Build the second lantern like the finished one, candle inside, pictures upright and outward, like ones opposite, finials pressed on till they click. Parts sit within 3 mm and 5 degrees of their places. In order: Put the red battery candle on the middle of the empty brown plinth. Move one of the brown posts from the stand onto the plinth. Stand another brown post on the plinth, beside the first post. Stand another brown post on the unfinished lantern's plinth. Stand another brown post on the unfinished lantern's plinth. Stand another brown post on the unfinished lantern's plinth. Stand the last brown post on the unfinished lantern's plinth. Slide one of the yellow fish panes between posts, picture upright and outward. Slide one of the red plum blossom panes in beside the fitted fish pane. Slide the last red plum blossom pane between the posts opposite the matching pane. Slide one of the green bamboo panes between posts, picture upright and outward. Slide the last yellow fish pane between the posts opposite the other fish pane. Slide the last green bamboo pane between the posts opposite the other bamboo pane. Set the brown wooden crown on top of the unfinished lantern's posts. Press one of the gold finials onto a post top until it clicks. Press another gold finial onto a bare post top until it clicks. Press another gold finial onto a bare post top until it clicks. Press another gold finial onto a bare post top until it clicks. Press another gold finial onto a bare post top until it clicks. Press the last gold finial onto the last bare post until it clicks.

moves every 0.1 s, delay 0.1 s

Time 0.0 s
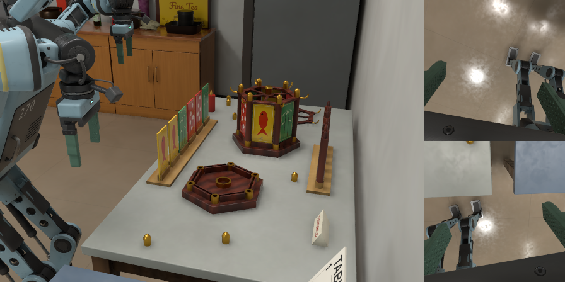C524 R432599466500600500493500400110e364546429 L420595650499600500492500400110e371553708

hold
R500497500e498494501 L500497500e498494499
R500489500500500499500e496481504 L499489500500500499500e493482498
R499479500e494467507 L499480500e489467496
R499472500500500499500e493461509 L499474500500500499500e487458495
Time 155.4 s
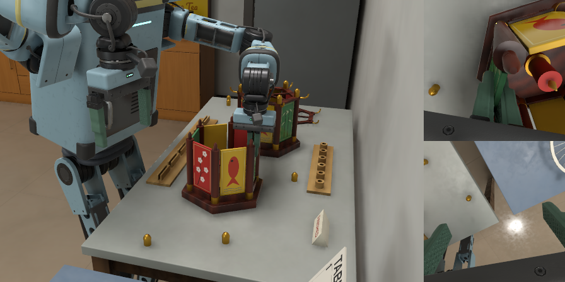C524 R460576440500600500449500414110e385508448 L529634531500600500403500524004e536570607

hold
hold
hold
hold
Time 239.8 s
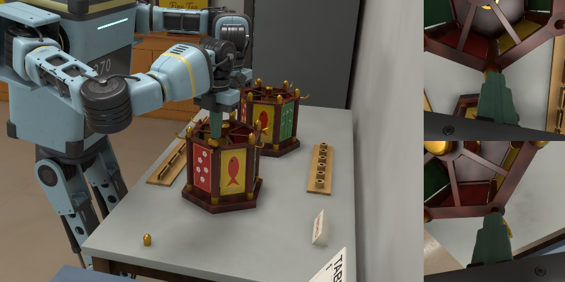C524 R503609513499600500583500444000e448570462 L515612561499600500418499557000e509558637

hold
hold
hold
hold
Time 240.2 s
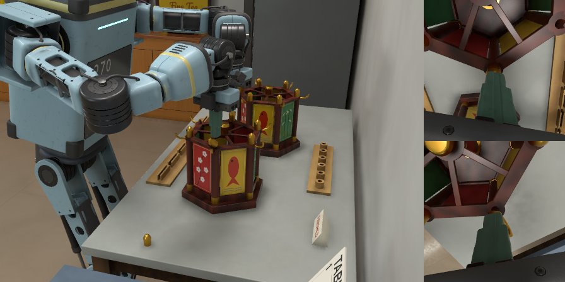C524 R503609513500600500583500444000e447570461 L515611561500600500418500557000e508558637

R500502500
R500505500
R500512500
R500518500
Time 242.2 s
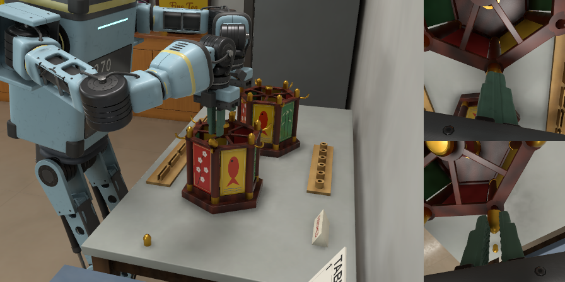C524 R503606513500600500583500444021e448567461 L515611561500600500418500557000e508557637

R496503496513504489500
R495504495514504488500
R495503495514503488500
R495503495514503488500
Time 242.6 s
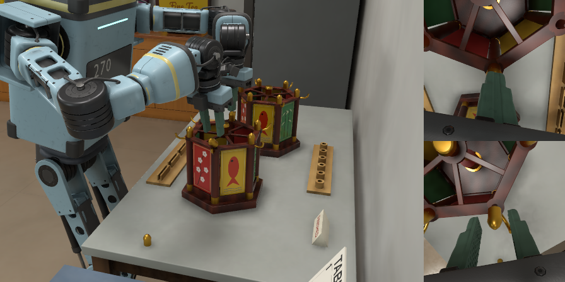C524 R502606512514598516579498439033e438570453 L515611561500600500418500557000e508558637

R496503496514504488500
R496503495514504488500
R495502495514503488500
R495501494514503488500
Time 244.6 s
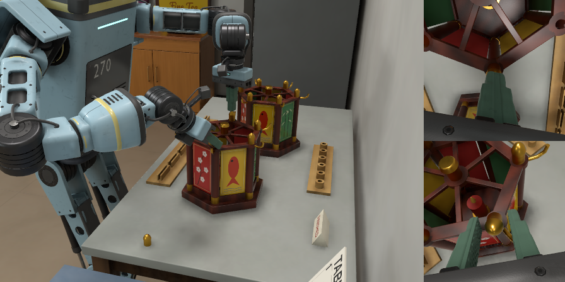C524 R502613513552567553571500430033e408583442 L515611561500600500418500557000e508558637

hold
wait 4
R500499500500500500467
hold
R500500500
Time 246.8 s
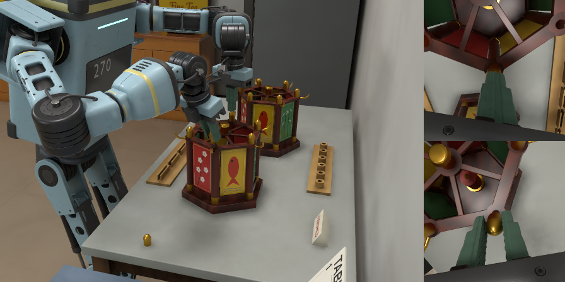C524 R502609512523594524571500429019e434574451 L515611561500600500418500557000e508558637

R502501502487500513500
R502501502487500513500
R502501501488500512500
R501500501492500508500
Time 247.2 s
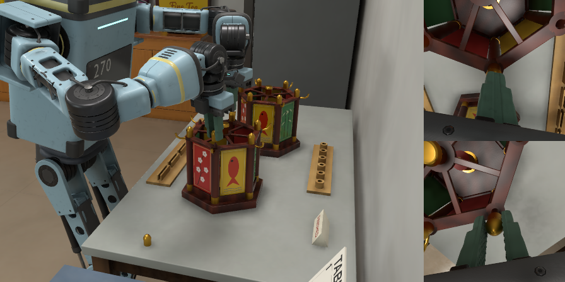C524 R503610513504600504571500430019e446569460 L515611561500600500418500557000e508558637

hold
hold
hold
R501504500
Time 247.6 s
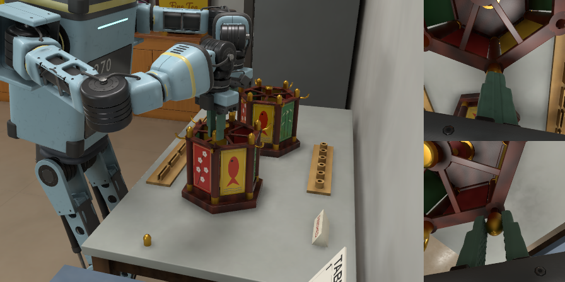C524 R503610513500600499571500430019e448569462 L515611561500600500418500557000e508558637

R501508501501500500500
R500511501
R500511500
R500507499
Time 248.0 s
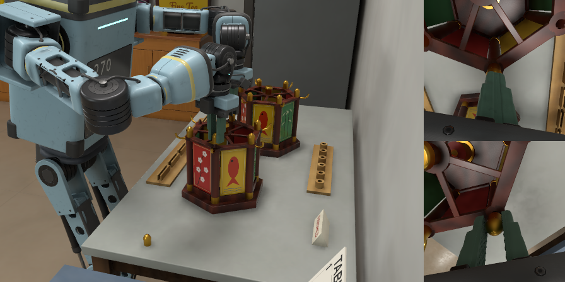C524 R503613513500600500571500430019e447570462 L515611561500600500418500557000e508558637

hold
R500500500
hold
R500501500
R500504501
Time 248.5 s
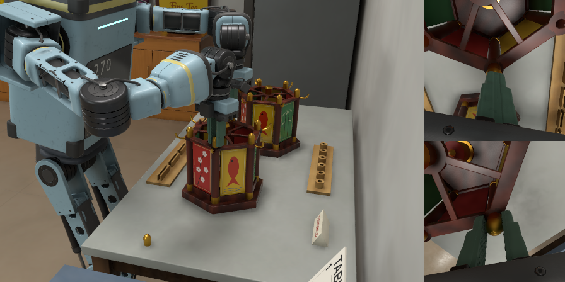C524 R503615513500600500571500430019e447571461 L515611561500600500418500557000e508558637

R500508501500499499500
R500511501
R500514500
hold
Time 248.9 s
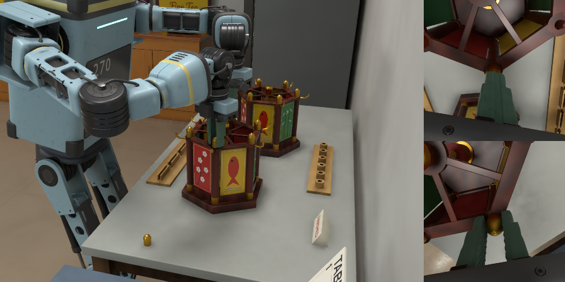C524 R503615514502600501572499430019e447572461 L515611561500600500418500557000e508558637

hold
R499505499
R499500499
R499499500
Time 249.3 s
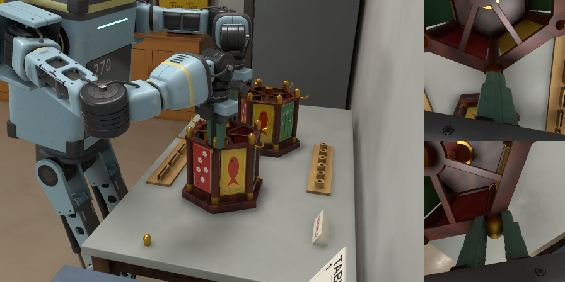C524 R503616513501600501572500430019e447572462 L515611561500600500418500557000e508558637

hold
hold
hold
R500500500500500500510
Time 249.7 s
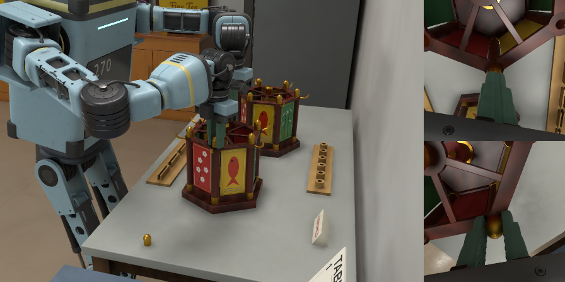C524 R503616513501600500572500430019e447572462 L515611561500600500418500557000e508558637

R500500500500500500509
hold
hold
hold
hold
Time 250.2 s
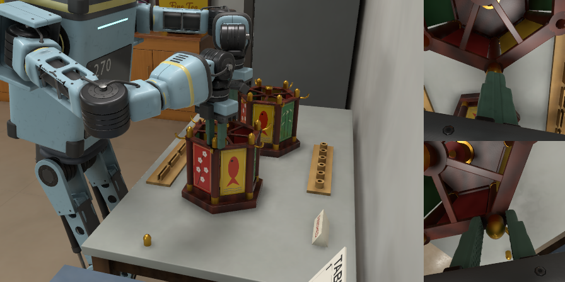C524 R503616514501600500572500430028e447572462 L515611561500600500418500557000e508558637

R500498499
R500485499e502489499
R500473498500500501500
R500479499
R500494500
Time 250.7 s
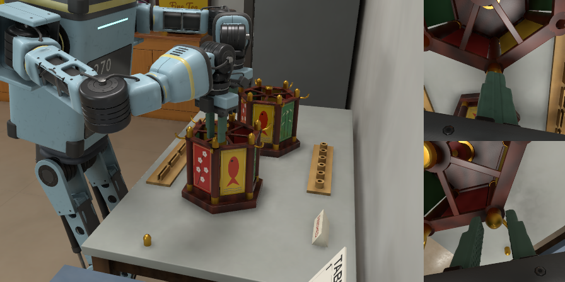C524 R503609513500600500572500430028e447568461 L515611561500600500418500557000e508557637

R500500500
hold
R500500500500500500472
hold
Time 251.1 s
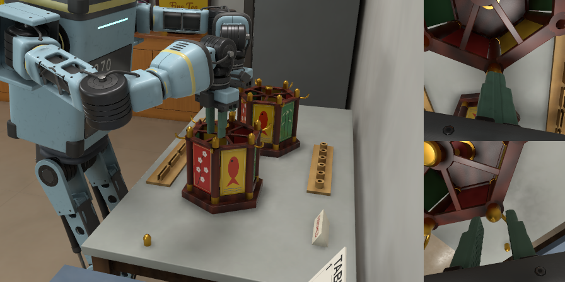C524 R503608513500600500572500430028e448567461 L515611561500600500418500557000e508558637

hold
hold
hold
hold
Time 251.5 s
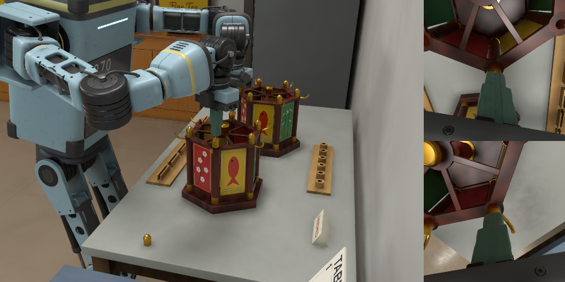C524 R503608513500600500572500430000e448567461 L515611561500600500418500557000e508558637

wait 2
R500504500
R500508500
R500511500
R500513500
R499516499
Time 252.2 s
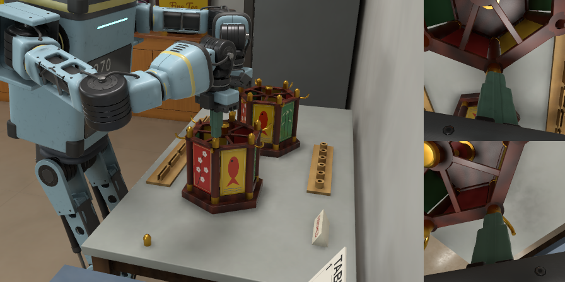C524 R503609513501600500572500430000e447568461 L515611561500600500418500557000e508557637

R499518499
hold
R499516499
R499508498
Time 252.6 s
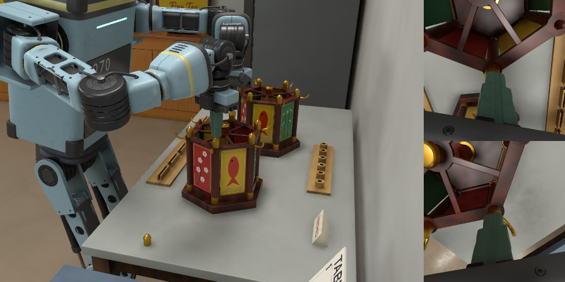C524 R503609513501600501572500430000e447568461 L514611561500600500418500557000e508558637

R499501498
R500499499
hold
hold
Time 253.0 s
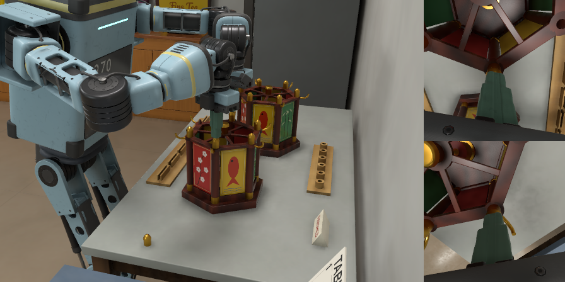C524 R503609513499600500572501430000e448568461 L515611561500600500418500557000e509558637

hold
R500500500
R499497499500501500536
R497486497500504500500e499488496
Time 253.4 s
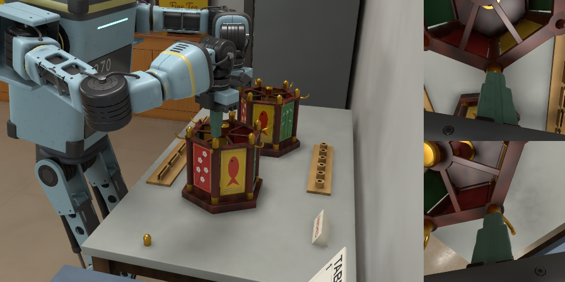C524 R503609513500600500572500430000e448568461 L515611561500600500418500557000e508558637

R493477493500508500500e495477490
R483482484500512500500e485483482
R473496475500516500500e473496476
R467513468500520500500
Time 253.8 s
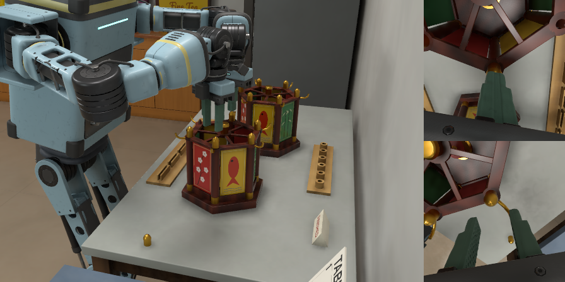C524 R498601508500600500561500421036e441562454 L515611561500600500418500557000e508558637

R465525466500522500500
R466537468500523501500
R469543472500523501500
R471547474500523500500
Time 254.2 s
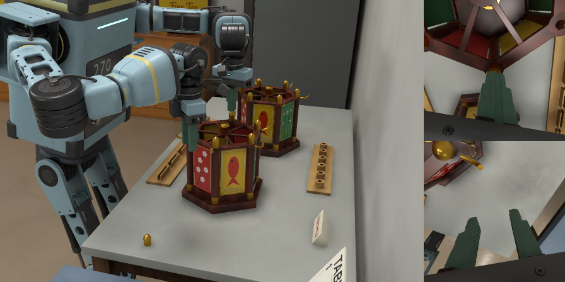C524 R485611495500600500536500407036e427566445 L515611561500600500418500557000e508558637

R472547474500523500500
R472546473500522500500
R472546474499522500500
R472547475499523500500
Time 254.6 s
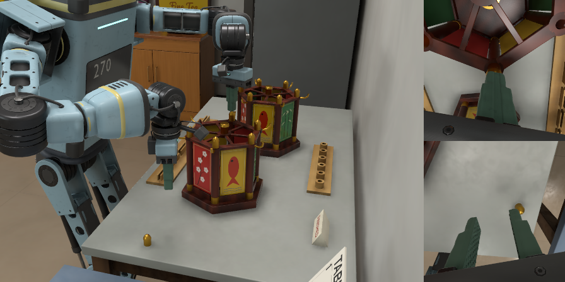C524 R473631484500600500502500400036e410572439 L515611561500600500418500557000e508558637

R474544476500521500500
R480537481500517500500
R487528487500511500500
R493515494500505500500
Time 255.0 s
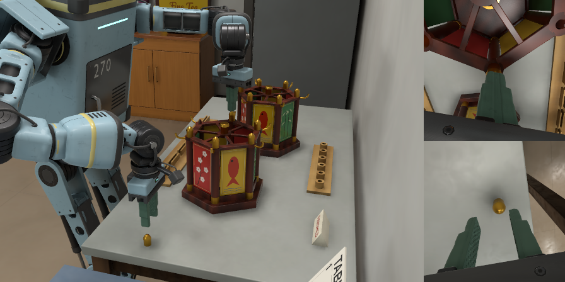C524 R462651473500600500469500405036e396576438 L515611561500600500418500557000e508558637

hold
hold
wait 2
R501501500
R501507502
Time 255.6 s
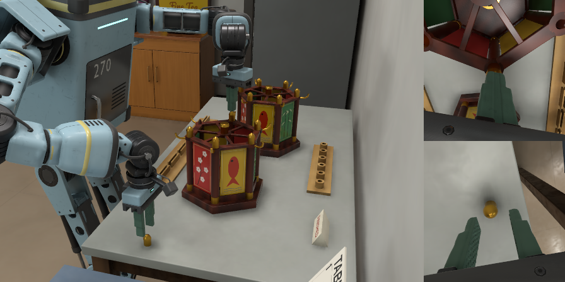C524 R461654472500600500467500406036e396576438 L515611561500600500418500557000e508558637

R502513504
R501517503
R500519501
R499517500
